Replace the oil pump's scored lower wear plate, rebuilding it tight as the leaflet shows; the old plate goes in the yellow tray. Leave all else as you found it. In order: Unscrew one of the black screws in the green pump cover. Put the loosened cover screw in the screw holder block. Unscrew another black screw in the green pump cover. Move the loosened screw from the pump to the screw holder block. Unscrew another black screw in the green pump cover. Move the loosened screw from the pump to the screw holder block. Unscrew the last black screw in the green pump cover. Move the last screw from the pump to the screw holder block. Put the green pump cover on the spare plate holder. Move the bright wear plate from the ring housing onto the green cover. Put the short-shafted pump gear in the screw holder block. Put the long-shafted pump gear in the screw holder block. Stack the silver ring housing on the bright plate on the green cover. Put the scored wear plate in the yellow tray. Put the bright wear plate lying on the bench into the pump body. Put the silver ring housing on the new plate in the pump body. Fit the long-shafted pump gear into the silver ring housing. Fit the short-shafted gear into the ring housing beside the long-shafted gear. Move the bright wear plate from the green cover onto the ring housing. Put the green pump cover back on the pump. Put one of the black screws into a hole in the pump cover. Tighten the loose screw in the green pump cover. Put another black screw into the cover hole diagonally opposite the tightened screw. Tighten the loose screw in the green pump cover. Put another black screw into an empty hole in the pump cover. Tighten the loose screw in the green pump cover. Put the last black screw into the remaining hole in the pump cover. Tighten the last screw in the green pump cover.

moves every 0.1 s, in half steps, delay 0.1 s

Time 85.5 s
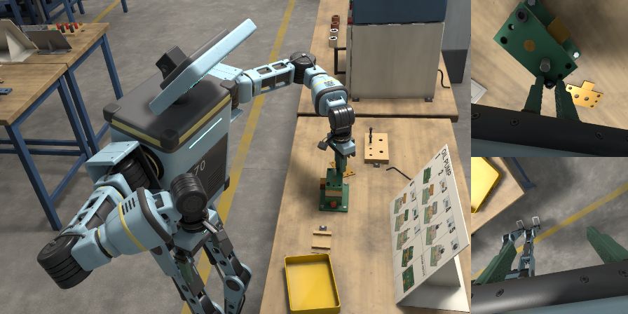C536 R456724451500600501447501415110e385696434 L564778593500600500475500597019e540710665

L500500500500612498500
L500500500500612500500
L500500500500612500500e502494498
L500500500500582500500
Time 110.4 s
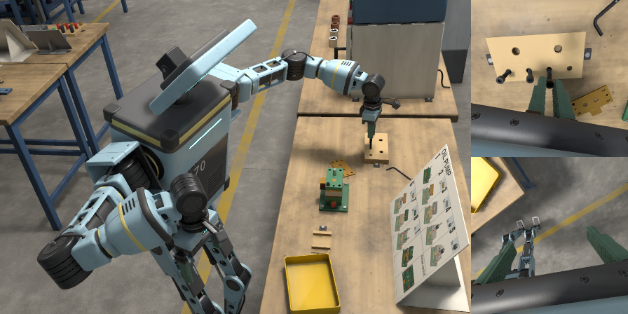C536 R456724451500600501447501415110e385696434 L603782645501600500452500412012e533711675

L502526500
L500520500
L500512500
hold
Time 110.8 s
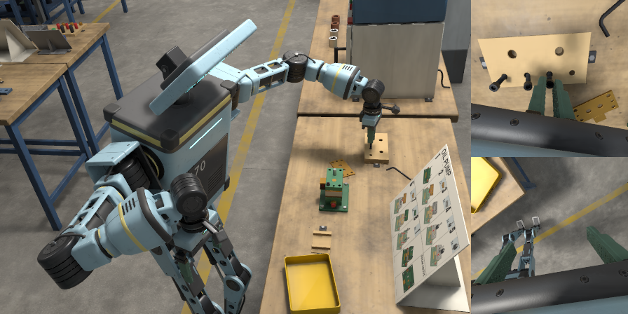C536 R456724451500600501447501415110e385696434 L603787645501600500452500412012e534713675

L500502500
hold
L500502500500500502510
hold
L500496500500500500500
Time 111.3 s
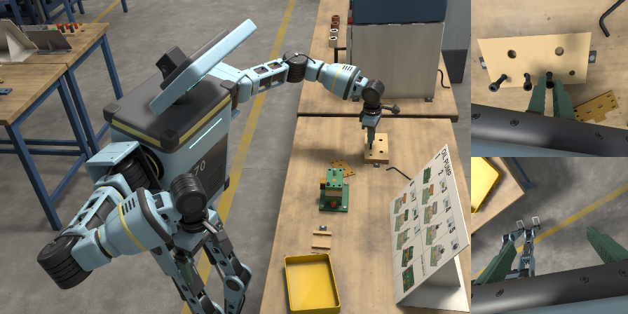C536 R456724451500600501447501415110e385696434 L603787645501600500452500412019e534713674

L496474496
L489456489500508500500
L474456466500534500500
L459464444500560500500
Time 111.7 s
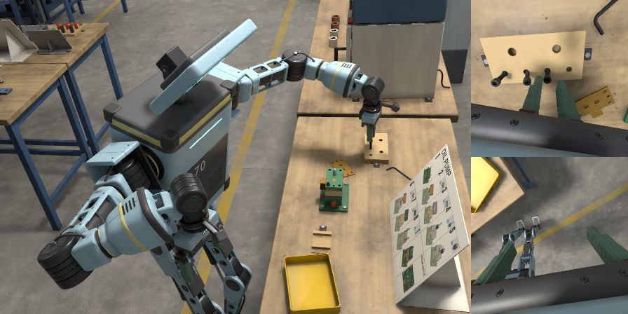C536 R456724451500600501447501415110e385696434 L602783644501600500450500414022e533712675

L454474439502580500500e493486508
L456480443502592500500e498488502
L457484445500596500500e500494500
L457486447500596500500
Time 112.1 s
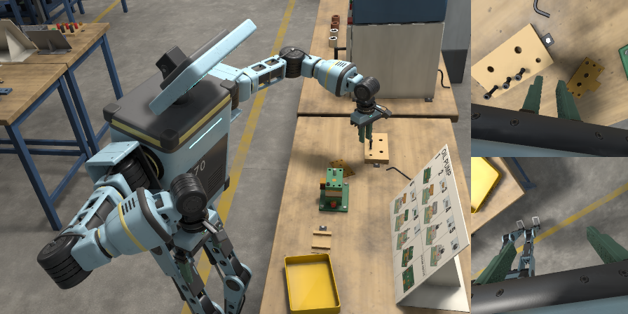C536 R456724450500600501447501415110e385695435 L592776630501600500407501463022e532709677

L459486446500596500500
L459486446500596500500
L459486444500596500500
L459486444500596500500
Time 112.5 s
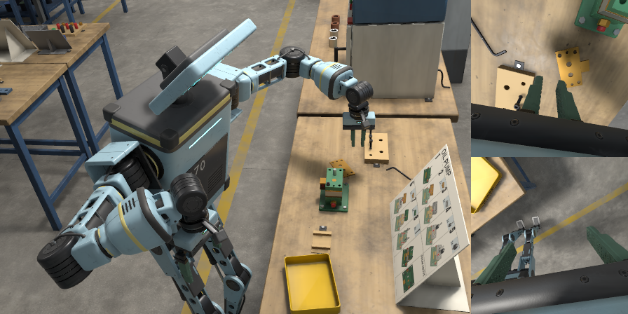C536 R456724451500600501447501415110e385696434 L583773618501600500406501535022e533709676

L459486446500596500500e513494483
L459486446500596500500e515492481
L459486444500598500500
L459488446500598502500
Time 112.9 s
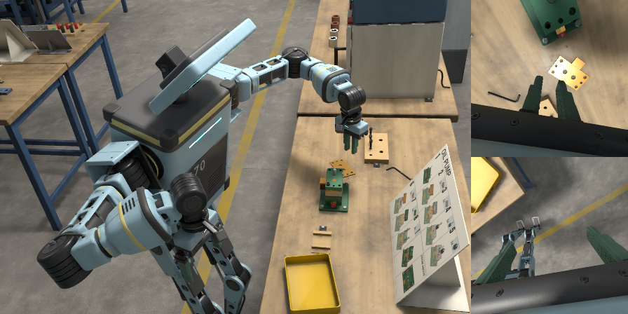C536 R456724451500600501447501415110e385695435 L575770607501600500446501584022e535708673

L459486446500596500500
L459488446500596500500
L459492446500596500500e520496469
L459494444500596500500e522494463
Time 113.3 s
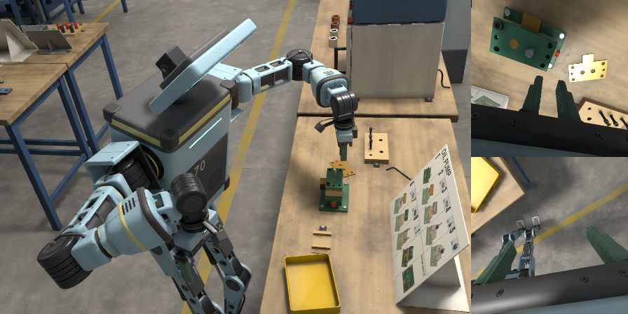C536 R456724451500600501447501415110e385696434 L566767595501600500517500599022e539709667

L459496444500596500500e522498459
L457502445500594500500e521502457
L456514443500584500500
L459526446500568500500
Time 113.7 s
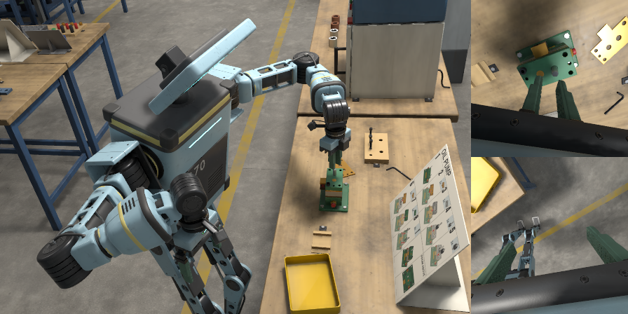C536 R456724451500600501447501415110e384695435 L557766583501600500578499562022e544708658

L472534464500540502500
L487536483500516502500
L498522496498504500500
L500506500
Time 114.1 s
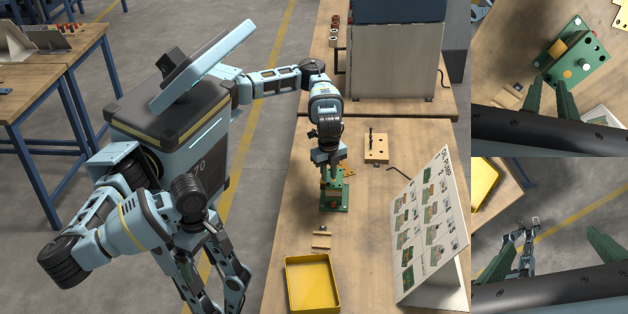C536 R456724450500600501447501415110e385695435 L550773574500600501595500532022e547712650

hold
L500500500500500500500
L500502500500500500497
L500508500
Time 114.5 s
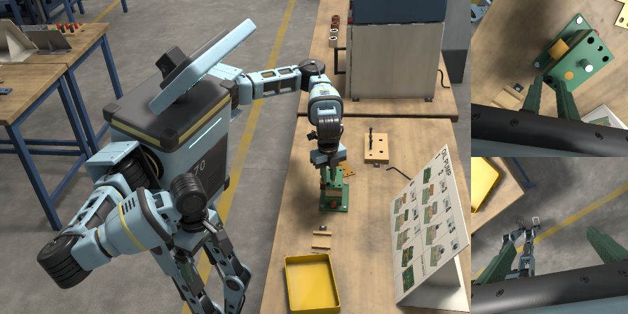C536 R456724451500600501447501415110e385695435 L550774574500600500595500532022e547712651

L500516500
L500518498
L500514498
hold
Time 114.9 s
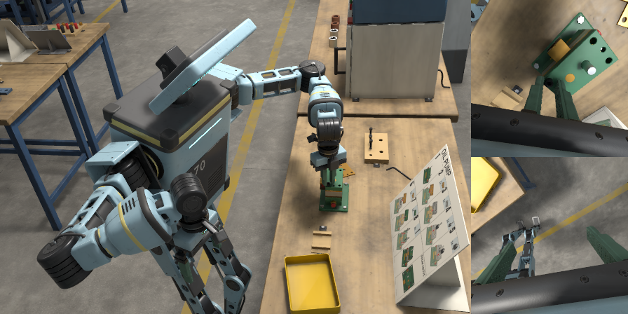C536 R456724451500600501447501415110e385695435 L550777574500600500595500532019e547713651

L500502500
hold
hold
L500500500500488500481
L500500500500472500500
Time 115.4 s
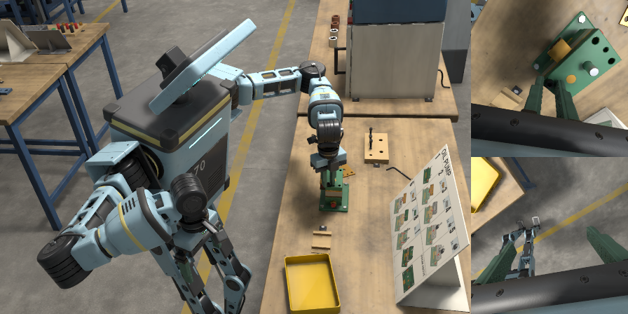C536 R456724451500600501447501415110e385695435 L550778574500600500594500533019e547713650

L500500500500438500500
L500500500502404500500e502498498
L500500500502390500500
L500500500500388500500
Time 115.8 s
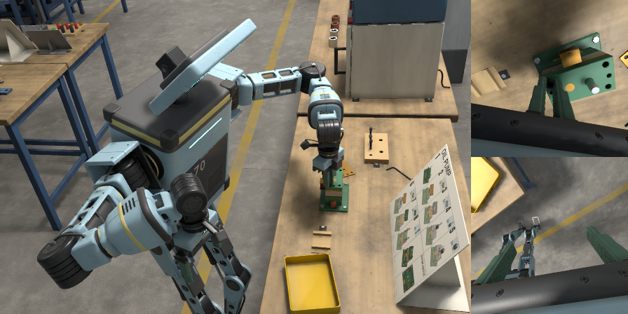C536 R456724451500600501447501415110e385696434 L550778574500600500563500577012e547714650

L500500500500388500500
L500500500500388500500
L500500500500388500500e500500500
L500500500500388500500
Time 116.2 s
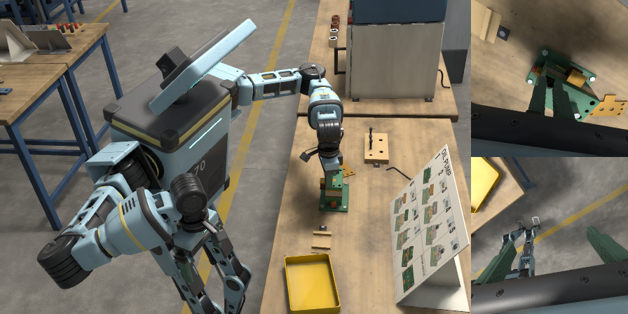C536 R456724451500600501447501415110e385696434 L550778574500600500484500599012e547715651

L500500498500386500500
L500500498500386500500
L500500498500388500500
L500500498500388500500e500500498
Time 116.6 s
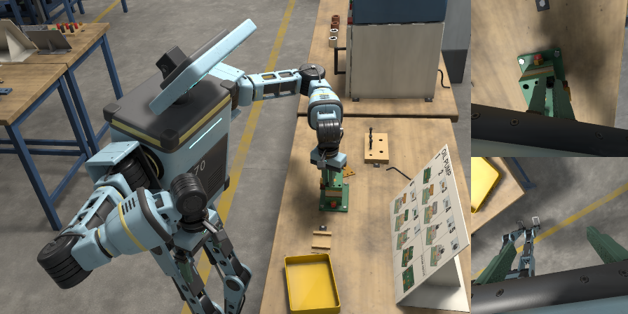C536 R456724451500600501447501415110e385696434 L550778574500600500415500552012e547716651

L500500498500388500500
L500500498500388500500
L502500498500388500500
L502500498500388500500
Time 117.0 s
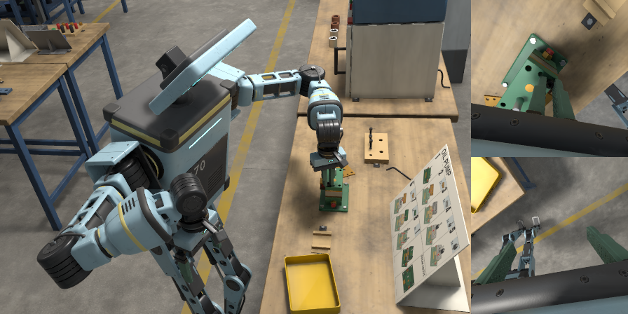C536 R456724451500600501447501415110e385696435 L550777574500600500405501470012e546717651

L502500498500388500500e500502500
L502500498500386500500
L502500498500386498500
L502500498500388498500
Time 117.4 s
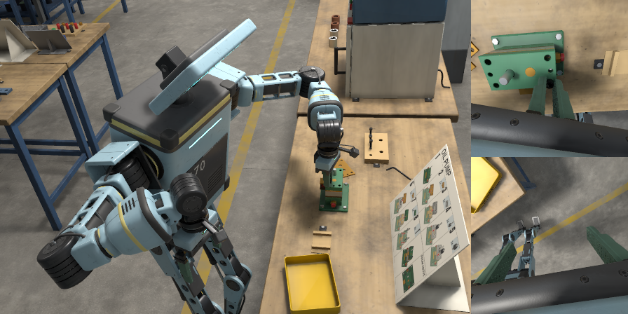C536 R456724451500600501447501415110e385696435 L550777574500600501460500408012e546718651

L502500498500388500500e500502502
L502500498500388500500
L502500500500388498500
L502500500500388498500
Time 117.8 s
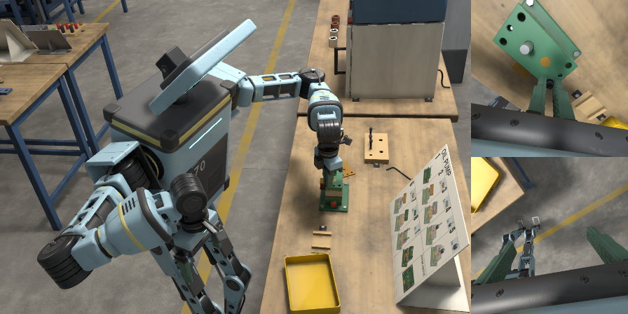C536 R456724451500600501447501415110e385696434 L550777574500600500543500410012e546720651

L502500500500390500500
L502500500500426500500e500500500
L502500500500470500500
hold
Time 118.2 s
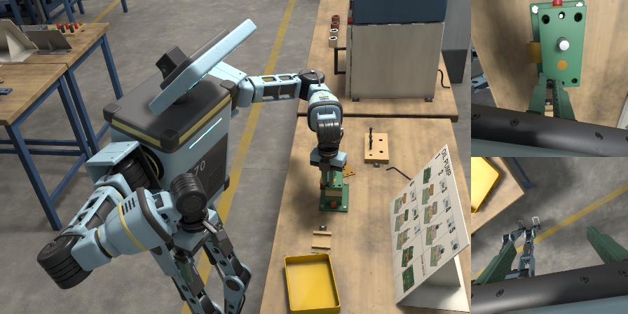C536 R456724451500600501447501415110e385696434 L550777574500600500589500454012e546721651

hold
L502500500500514498510
L502500500500530498507
L500500500500564500500
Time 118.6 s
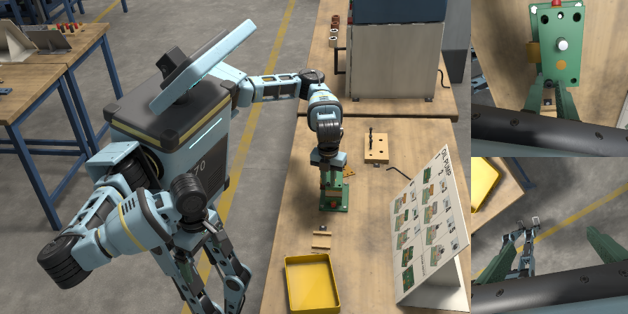C536 R456724451500600501447501415110e385696434 L550777574501600500586499449022e546721651

L500500500500596500500
L500500500500610500500e502490500
L498500500500612500500
L500500500500612500500
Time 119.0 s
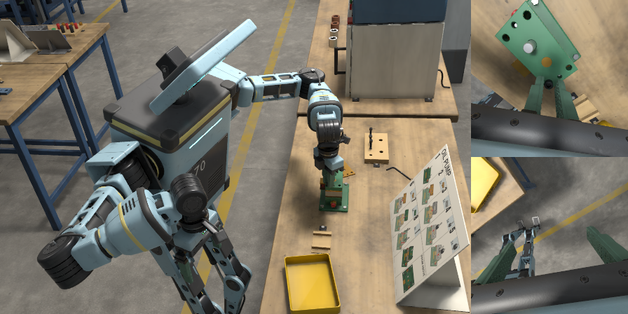C536 R456724451500600501447501415110e385696434 L551777574501600500532500405019e546720651

L500500500500612500500
L500500500500612500500e502490500
L500500500500612500500
L500500500500612500500
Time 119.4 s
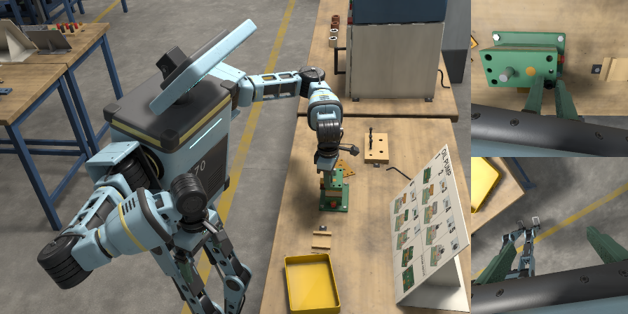C536 R456724451500600501447501415110e385696434 L550777574501600500449500414019e546719651

L500500502500614500500
L500500502500614500500e502490498
L500500500500612500500
L500500500500612498500
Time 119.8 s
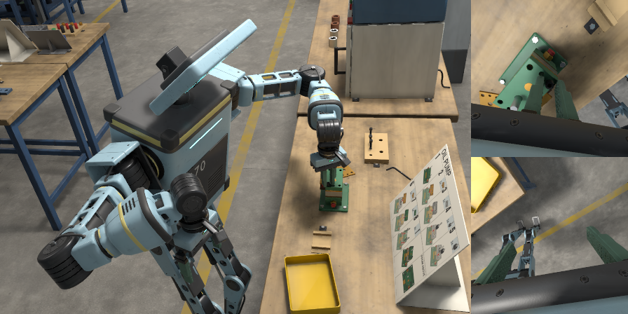C536 R456724451500600501447501415110e385696434 L550777574500600500402500482019e547717651

L500500500500612500500
L500500500500612500500e500490498
L500500500500612500500
L500498500500612500500
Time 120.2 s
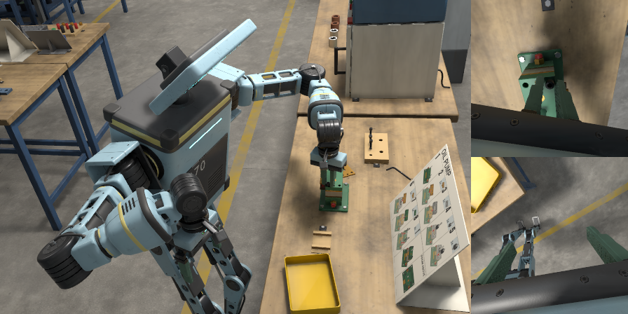C536 R456724451501600501447501415110e385696434 L550777574500600500422500562019e547716651

L500502500500612500500
L500500500500612500500e502492500
L500500500500612500500
L500500500500612500500
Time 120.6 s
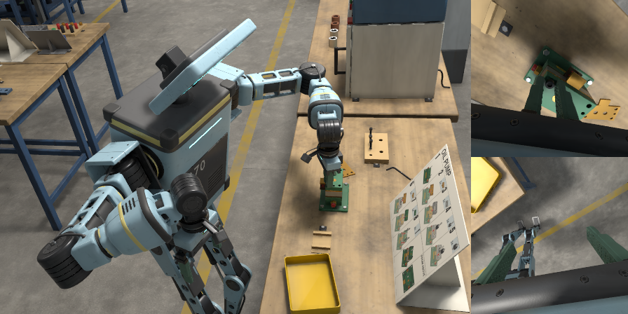C536 R456724451500600501447501415110e385695435 L550777574500600500495500600019e547715650

L500500500498612500500
L500500500498614500500e500492500
L500500500500614500500
L500498500500610498500
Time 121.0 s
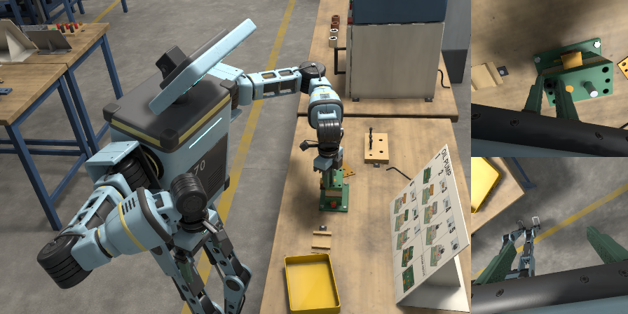C536 R456724451500600501447501415110e385695435 L550777574500600500573500569019e547714650

L500500500500574500500
L502500500500528500500
hold
L500500500
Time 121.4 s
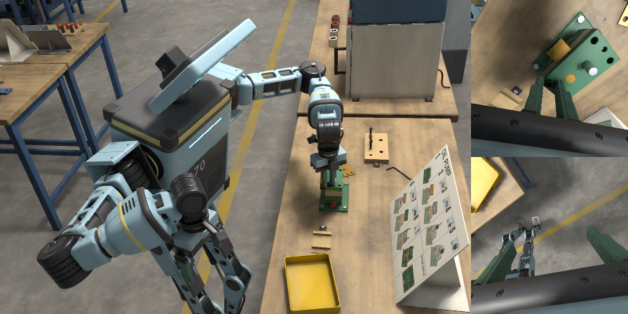C536 R456724451500600501447501415110e384695435 L550777574501600500595499531019e547713650

L500500500500498500481
L500500500500490500500
L500500500500478500500
L502500500500444500500e500496500
L500500500500410500500
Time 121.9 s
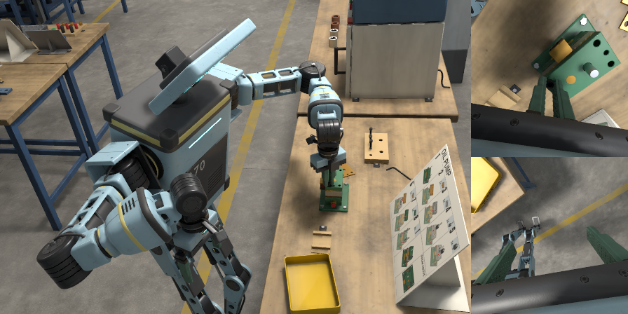C536 R456724451500600501447501415110e384695435 L550777574500600500590500544012e547713650

L500500500500392500500
L500500500500388500500
L500500500500388500500
L500500500500388500500e502500500
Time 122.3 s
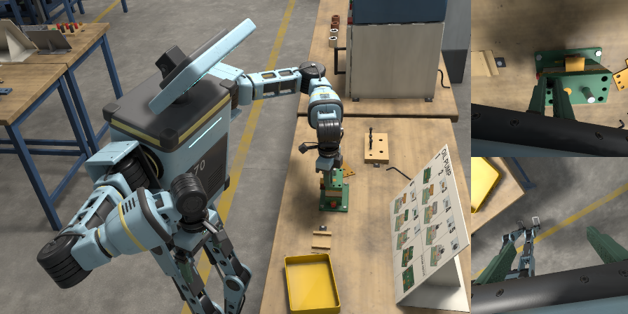C536 R456724451500600501447501415110e385695435 L550777574500600500530500595012e547715650

L500500500500388500500
L500500500500388500500
L500500500500386500500
L500500498500386500500
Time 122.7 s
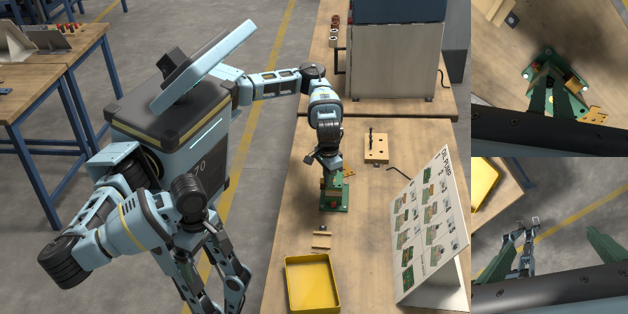C536 R456724451500600501447501415110e385696434 L550777574500600500448500585012e547716651

L500500498500388500500e500500498
L500500498500388500500
L500500498500388500500
L500500498500388500500
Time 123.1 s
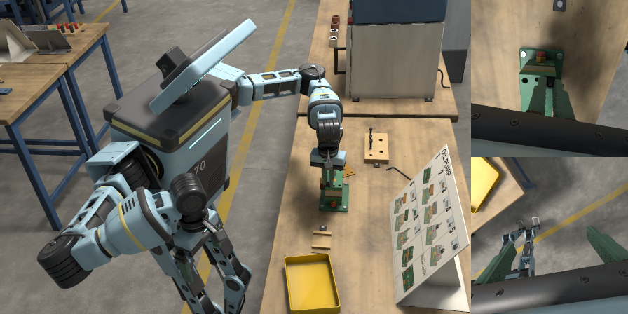C536 R456724451500600501447501415110e385696435 L550777574501600500404501527012e547716651

L500500498500388500500
L502500498500388500500e500502500
L502500498500388500500
L502500498500388500500
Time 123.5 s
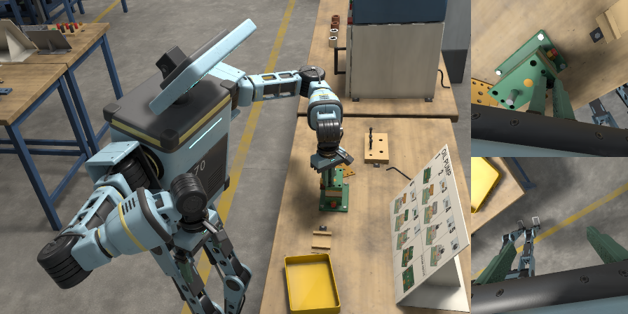C536 R456724451500600501447501415110e385696434 L550777574500600501416501445012e546718651

L502500498498388500500
L502500498500386498500e498502502
L502500498500386498500
L502500498500388500500
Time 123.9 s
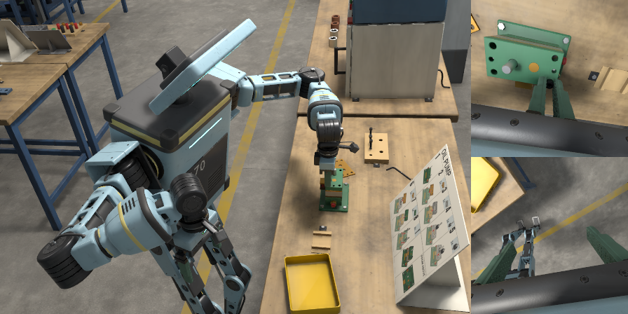C536 R456724451501600501447501415110e384695435 L550777574500600500498500400012e546719651

L502500498500388500500
L502500500500388500500e500502502
L502500500500388498500
L502500500500416498500
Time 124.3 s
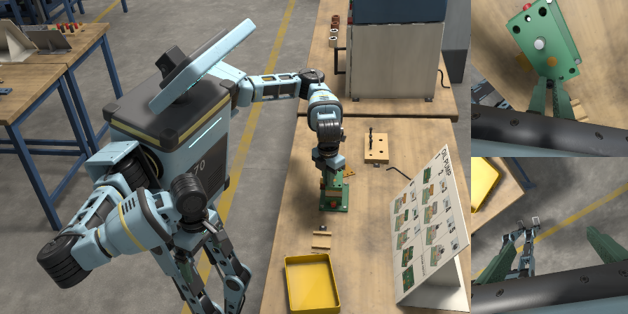C536 R456724451500600501447501415110e385696435 L550777574500600500573500432012e546720651

L502500500500462500500
hold
hold
L502500500500514500510
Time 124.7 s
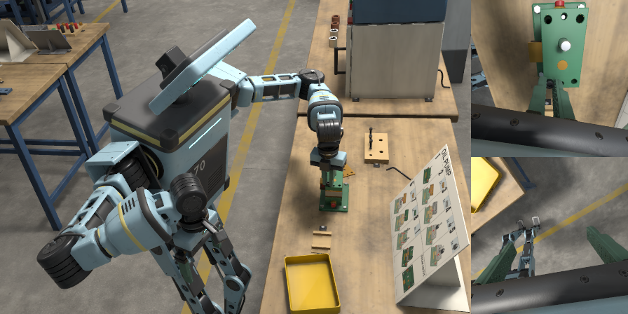C536 R456724451500600501447501415110e385695435 L550777574500600500589500455012e546721651

L502500500500530500507
L500500500500564500500
L498500500500596500500e502490500
L498500500500610500500
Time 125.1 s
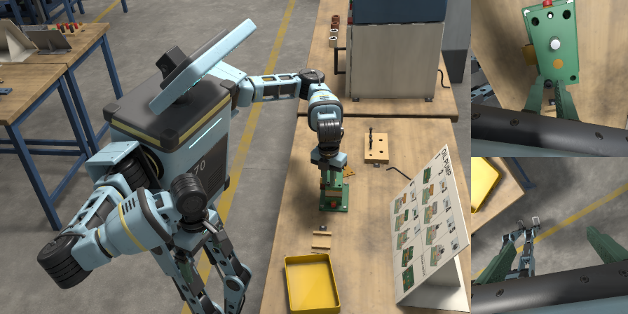C536 R456724451500600501447501415110e385695435 L551777574500600500575500434019e546721651

L500500500498612500500
L500502500500612500500
L500500500500612500500e502490500
L500500500500612500500
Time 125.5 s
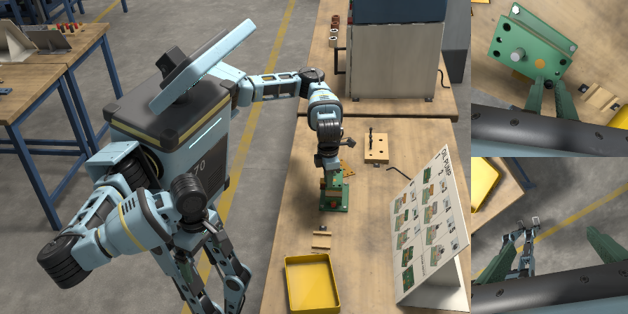C536 R456724451500600501447501415110e385695435 L550777574500600500490500401019e546719651

L500500500500612500500
L500500500500614500500
L502498500500614500500e502490500
L500500500500612500500
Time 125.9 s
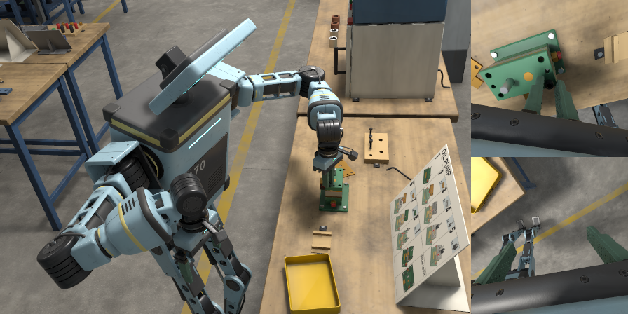C536 R456724451500600501447501415110e385695435 L550777574500600500418500443019e546717651

L500500500500612500500
L500500500500612500500
L500500500500612500500e502490500
L500500500500612500500
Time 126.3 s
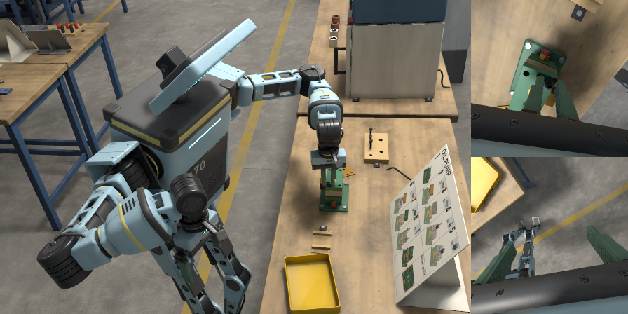C536 R456724451500600501447501415110e385695435 L550777574500600500401500514019e547717650

L500500500500612500500
L500500500500612500500
L500500500500612500500
L500500500498612500500e500490502
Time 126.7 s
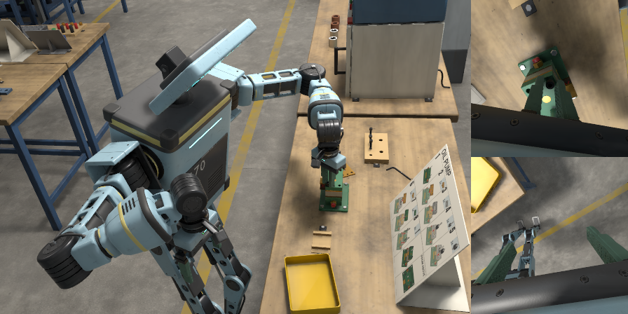C536 R456724451500600501447501415110e385696435 L550777574500600500445500584019e547716650

L500500500498612500500
L500500502500612500500
L500500500500614500500
L500500500500608500500e502492498
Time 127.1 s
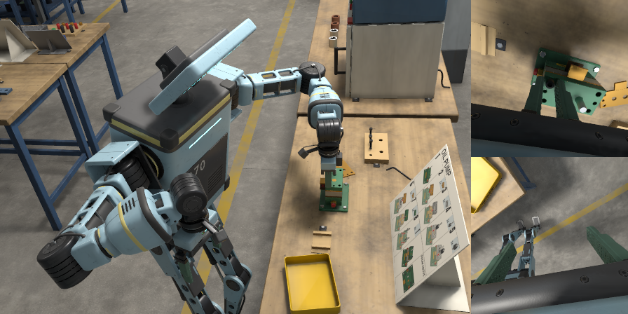C536 R456724451500600501447501415110e385695435 L550777574500600500527500596019e547714651

L500500500500570500500
hold
L500500500500504500500
hold
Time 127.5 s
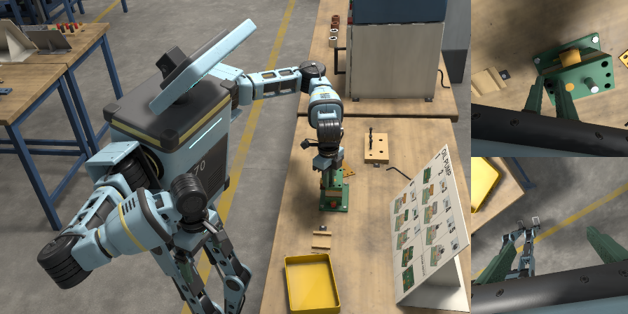C536 R456724451500600501447501415110e385696434 L550777574500600500572500570019e547713650

L500500500500498500481
L500500500500488500500
L500500500500474500500
L500500500500442500500
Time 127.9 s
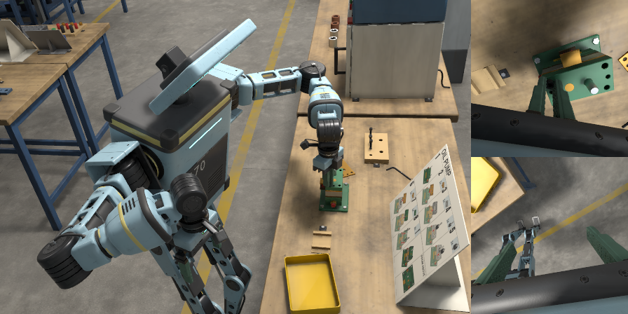C536 R456724451500600501447501415110e385696435 L550777574500600500565500576012e547714650

L500500500500408500500
L500500500500392500500
L500500500500388500500e500500500
L500500500500386500500
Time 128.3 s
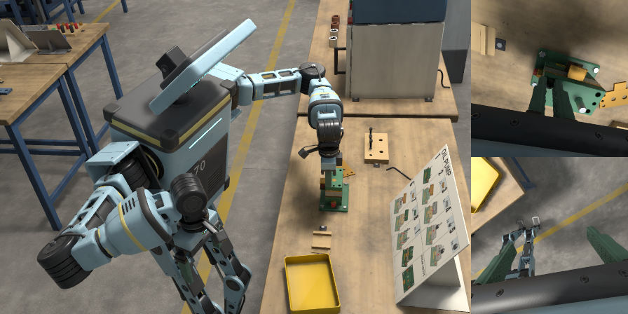C536 R456724451500600501447501415110e385696435 L550777574500600500505500600012e547715651

L500500500500386500500
L500500500500388500500
L500500498500388500500
L500500498500388500500e500500498
